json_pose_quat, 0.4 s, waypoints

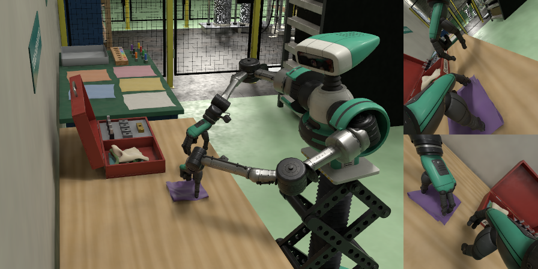R 500 -205 89, 1 0 -100, 99 13 1, 43, tips 15 18 124, 24 76 125, 6 76 125, -10 40 66, -21 39 59. L 547 -59 20, -1 -10 -99, 9 99 -10, 96, tips 15 7 124, 24 -106 124, 6 -106 125, -10 -40 66, -22 -39 60. Base. Camera 961 1474 951, -25 -88 -41, -96 26 2
{"right": {"position": [0.500, -0.205, 0.089], "rotation": [0.002, 0.660, 0.751, 0.003], "gripper": 0.043, "thumb": [0.015, 0.018, 0.124], "index": [0.024, 0.076, 0.125], "middle": [0.006, 0.076, 0.125], "ring": [-0.010, 0.040, 0.066], "little": [-0.021, 0.039, 0.059]}, "left": {"position": [0.547, -0.059, 0.020], "rotation": [0.002, -0.046, -0.998, 0.050], "gripper": 0.096, "thumb": [0.015, 0.007, 0.124], "index": [0.024, -0.106, 0.124], "middle": [0.006, -0.106, 0.125], "ring": [-0.010, -0.040, 0.066], "little": [-0.022, -0.039, 0.060]}, "base": [0.000, 0.000, 0.000]}

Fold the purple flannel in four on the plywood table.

{"right": {"position": [0.501, -0.205, 0.088], "rotation": [0.002, 0.666, 0.746, 0.003], "thumb": [0.015, 0.017, 0.124], "ring": [-0.010, 0.040, 0.065], "little": [-0.021, 0.039, 0.058]}, "left": {"position": [0.545, -0.066, 0.018], "rotation": [0.007, -0.048, -0.997, 0.054], "gripper": 0.086, "thumb": [0.017, 0.007, 0.125], "index": [0.024, -0.106, 0.125], "middle": [0.006, -0.107, 0.125], "ring": [-0.010, -0.040, 0.067], "little": [-0.021, -0.039, 0.060]}}
